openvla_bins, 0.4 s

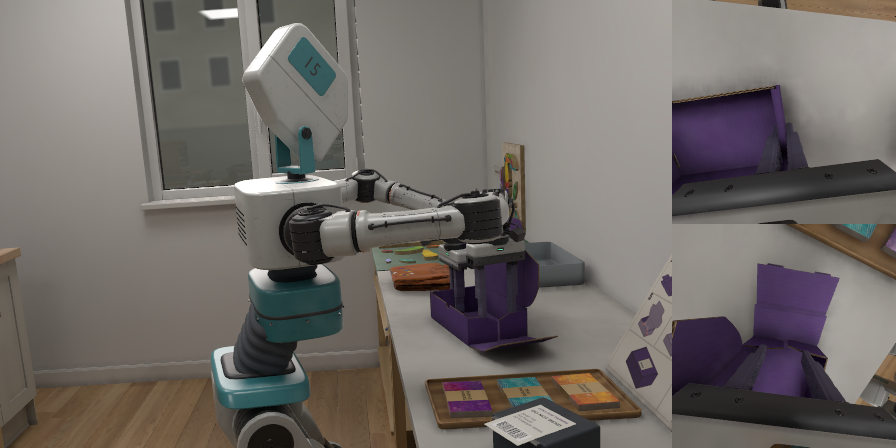R 384 204 1496, 8 98 17, -97 11 -23, 65. L 336 227 1721, 8 98 17, -23 -15 96, 9. Base. Camera 559, -7 -98 -17

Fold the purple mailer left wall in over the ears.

128 128 128 128 128 128 131 128 125 127 128 128 128 48 128 128 128
